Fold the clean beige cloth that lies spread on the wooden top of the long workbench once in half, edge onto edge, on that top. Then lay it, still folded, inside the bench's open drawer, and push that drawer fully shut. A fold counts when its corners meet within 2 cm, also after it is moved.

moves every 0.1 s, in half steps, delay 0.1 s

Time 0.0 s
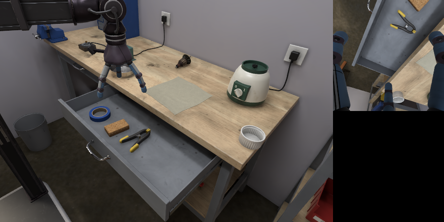C538 R463592403500600500570500572142t500418647i571541647m429541647e439530395

hold
R517500511500514500500t500506500i495497500m505497500
R544500527500534500500t500512500i490494500m510494500
R576500549500558500500i490494500m510494500
R598500562500576500500t500509499i491495499m509495499
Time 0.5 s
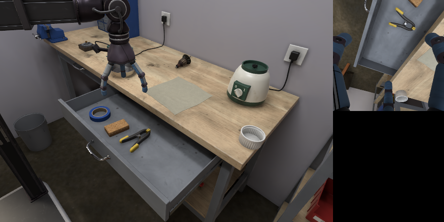C538 R466591406500600500577500564131t500427647i564537647m436537647e441530397

R612500571500586500500t500506500i491495500m509495500
R615500573500590500500t500506500i490495500m510495500
R616500576500592500500t500506500i490494500m510494500
R616500576500592500500t500507500i490494500m510494500
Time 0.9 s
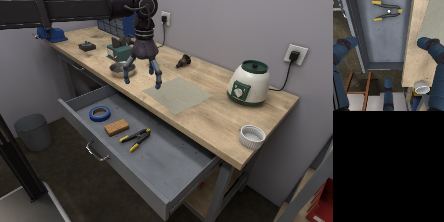C538 R485592418500600500598500519108t500435647i553531647m447531647e459530408

R617500574501592498500t500507500i490494500m510494500
R617500574501592498500t500508500i490494500m510494500
R605500566501582498500t500508500i490494500m510494500
R586500556500568500500t500509500i490494500m510494500
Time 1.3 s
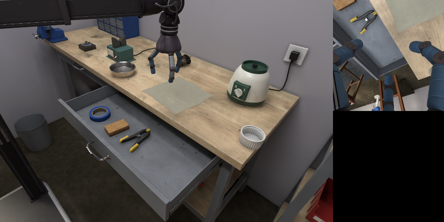C538 R505592431500600500594500466085t500444647i541524647m459524647e479530420

R556500536500546500500t500509500i489494500m511494500
R528500519t500509500i489494500m511494500
Rt500512500i489494500m511494500
Rt500512500i489494500m511494500
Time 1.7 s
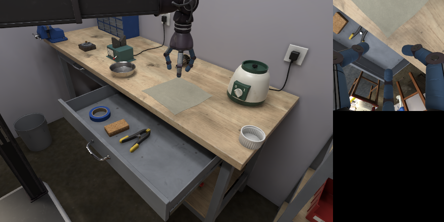C538 R515592437500600500582500442059t500455647i529517647m471517647e492530427

Rt500512500i495497500m505497500
Rt500512500i495497500m505497500
Rt500512500
Rt500502499i495497498m505497498
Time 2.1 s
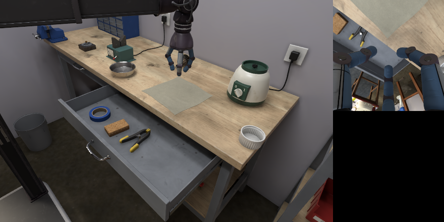C538 R514592437500600500582500442037t500470647i521512647m479512647e492530428

Rt500508497i487492494m513492494
Rt500504500i499499500m501500500
R501508498t500507499i495497498m505497498e500508500
R501520498t500497502i506504503m494503503e500520500
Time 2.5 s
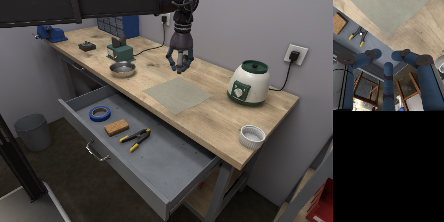C538 R514592437500600500582500443021t500478646i514508645m486508645e491530427

R500534500t500500501e500534500
R500548500i505503502e498544499
R500560500e498552499
R500570500m499501500e498556499
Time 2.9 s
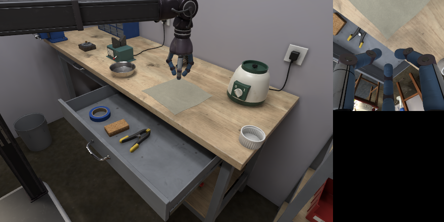C538 R515597437500600500582500443027t500478647i518511646m482510647e492535427

R500570500e498558499
R500572500e498556499
R498570499e498556499
R498568499e498556499
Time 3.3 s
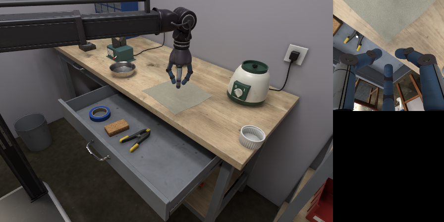C538 R515607437500600500582500443028t500478647i519511647m481511646e492545427

R500570500e498556499
R500570500e500556500
R500570500e500556500
R500570500e500556500
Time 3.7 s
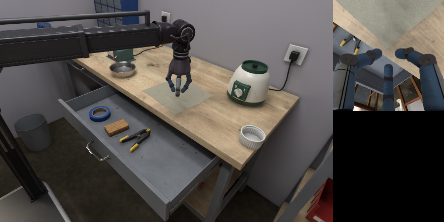C538 R515617437500600500582500443028t500478647i519511647m481511646e492555427

R500568500e500556500
R500568500e500556500
R500570500e500556500
R500566500e498556499
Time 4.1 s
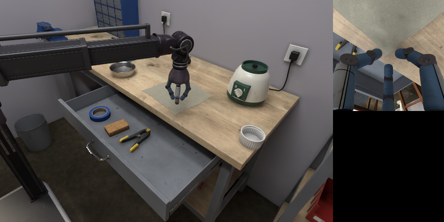C538 R515627437500600500582500443028t500478647i519511647m481511646e492565427

R500558500e500556500
R500544500e498544499
Re498526499
hold
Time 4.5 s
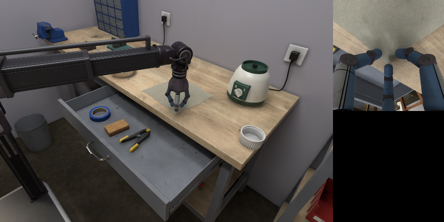C538 R515637437500600500582500443028t500478647i519511647m481511646e492574427

R499500497
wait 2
R500500500
hold
R497500496
R493500492500502500500
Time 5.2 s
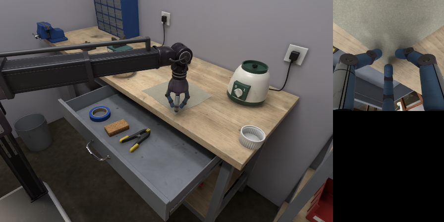C538 R515637437500600500582500443028t500478647i519511647m481511646e492575427

hold
hold
R498500499
hold
hold
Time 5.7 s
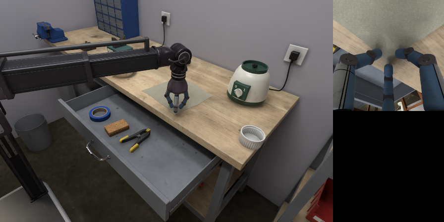C538 R514637436500600500581500442028t500478647i519511647m481511646e491575426

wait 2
R500502500
R500504500
R500506500
R500506500
R500508500
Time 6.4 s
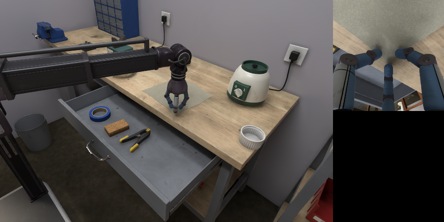C538 R514638436500600500581500442028t500478647i519511647m481511646e491576426

R500510500
R500510500
R500512500
R500512500
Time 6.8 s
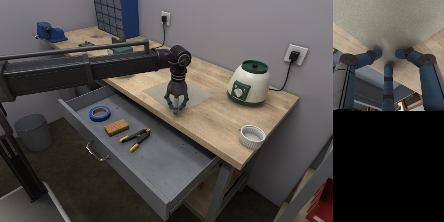C538 R514639436500600500581500442028t500478647i519511647m481511646e491577426

R500512500
R500500500e500498500
Rt500498501
R503498499
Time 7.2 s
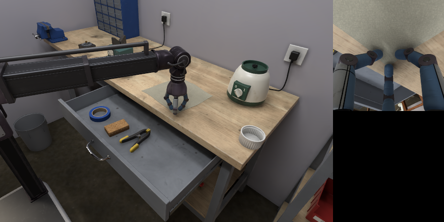C538 R513640436500600500581500442026t500480646i518511646m482511646e491579426

Rm499500501
Rt500498501i502500501
Rt500501501i500499501m500499501
Rt500504501i497498501m504498501
Rt500505500m504498500
Rt500506500i496498500m505497500
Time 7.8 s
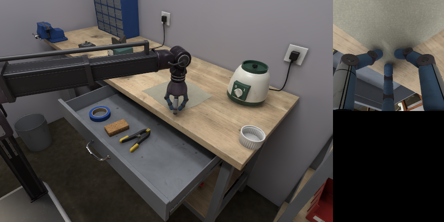C538 R513640436500600500581500442023t500481647i517510647m483510647e491578426

Rt500506500i495497500m505497500
Rt500505500m504498500
Rt500505500i496498500m505498500
Rt500505500i496498500m505498500
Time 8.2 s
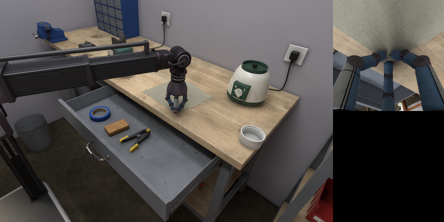C538 R513640436500600500581500442011t500488647i512507647m488507647e491578426

Rt500505500i496498500m504498500
Rt500505500i496498500m505497500
Rt500501500i496497500m505497500
Ri496497500m501499500
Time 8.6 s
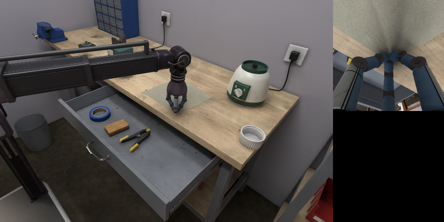C538 R513640436500600500581500442003t500492647i509505647m491506648e491578427

Ri495497500m501499499
Rt500502499i498499499m503498498
Rt500510495i489494493m513492492
Rt500519489i478488483m524486483
Rt500525483i471483474m532482473
hold
Ri471483475m531482474
Rt500524484
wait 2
R502496501
R502484501e500484500
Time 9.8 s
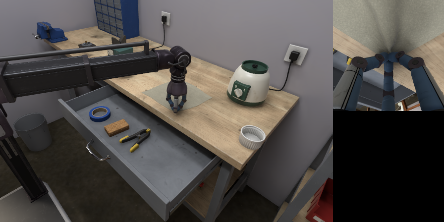C538 R513640436500600500581500442000t500492646i507504646m492505647e491578426

R502466501e500466500
R500448500e500452500
R498436499e500444500
R498438499e498442499
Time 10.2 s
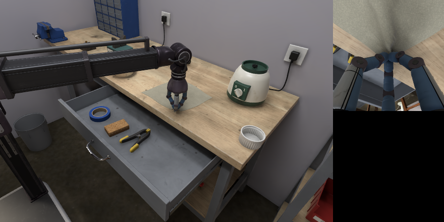C538 R514635436500600500581500442000t500492646i507504646m492505647e491574427

R500448500e500448500
R500466500e500466500
hold
hold
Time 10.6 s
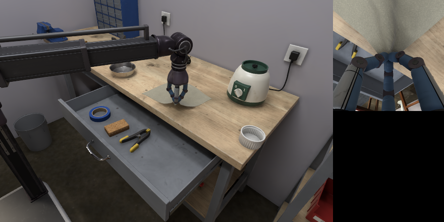C538 R514626436500600500581500442000t500492646i507504646m492505647e491565427

hold
hold
R502500526500506500500
R505500555500514500500
R511500587500522500500
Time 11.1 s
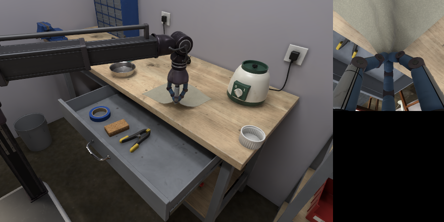C538 R514626437500600500581500441000t500492646i507504646m492505647e491565427

R512500603500526500500
R514500613500528500500
R512500616500530500500
R512500616500530500500
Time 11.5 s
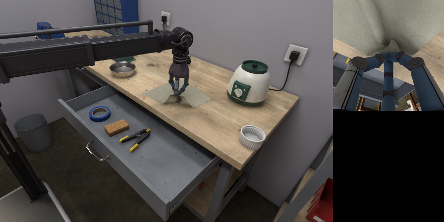C538 R515626453500600500572500431000t500492646i507504646m492505647e493565442

R512500616501530498500
R510500616503524499500
R501500615
R481500605502484501500
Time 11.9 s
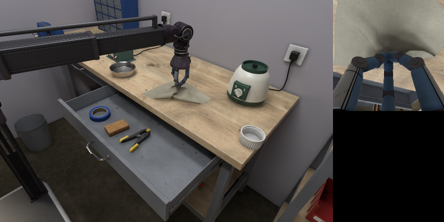C538 R517626473500600500559500419000t500492646i507504646m492505647e496565460

R460500594500450500500
R443498576500424500500
R432498562500412500500
R428500553500408500500
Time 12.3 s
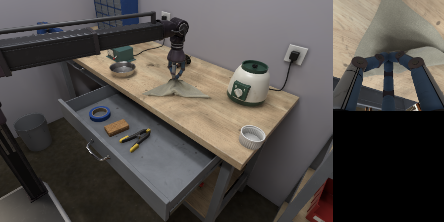C538 R512626490500600500574500433000t500492646i507504646m492505647e492565475

R430500549500408500500
R439500543500420500500
R454498532502438501500
R472498519502462501500
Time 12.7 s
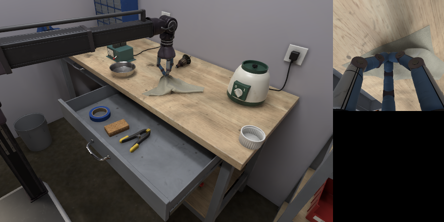C538 R501626498500600500598500480000t500492646i506504646m492505647e481565483

hold
hold
hold
hold
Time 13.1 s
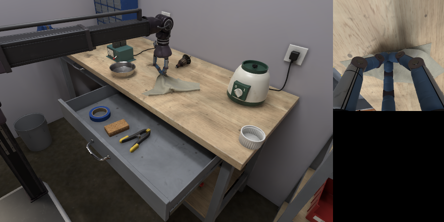C538 R497626501500600501600500496000t500492646i506504646m492505647e478564485

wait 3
R478500491498500499500
R457500478498496499500
R443500457498480499500
R450500440500460500500
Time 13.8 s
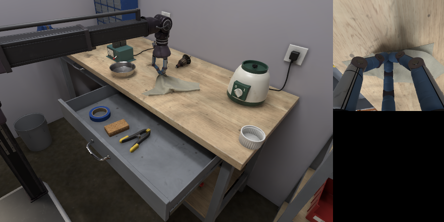C538 R494626500500600500600500496000t500492646i506504646m492505647e475564484

R466500435500438500500
R480500438500422500500
R489500443500414500500
R493500444499412502500
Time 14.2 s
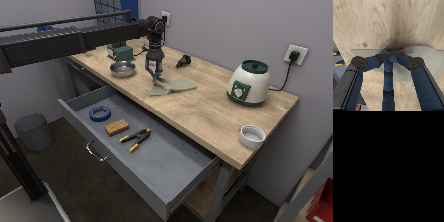C538 R487626489500600500596500527000t500492646i506504646m492504647e468565474

R493500444499412502500
R493500444499412502500
R491500444500410500500
R492500446500412500500
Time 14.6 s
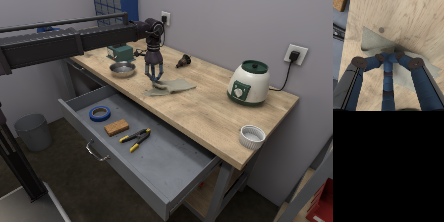C538 R486626480500600500571500571000t500492646i505505646m491504647e466565465

R493500453500424500500
R496500464500442500500
R498500478500466500500
hold
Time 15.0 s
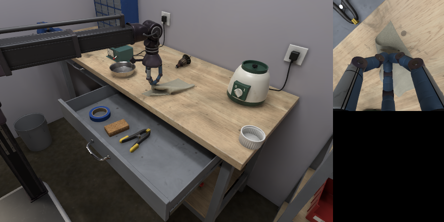C538 R485626472500600500532500595000t500493646i505505646m491504647e465565457

hold
hold
hold
hold
R514500516500486500500
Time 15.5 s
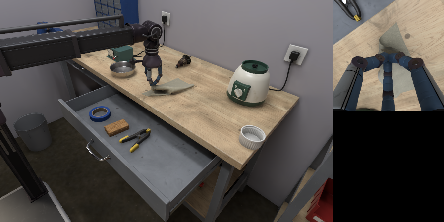C538 R485626471500600500525500597000t500493646i505505646m491504647e464565456

R531500532500472500500
R555500537500462500500
R574500527500462500500
R586500499500472500500
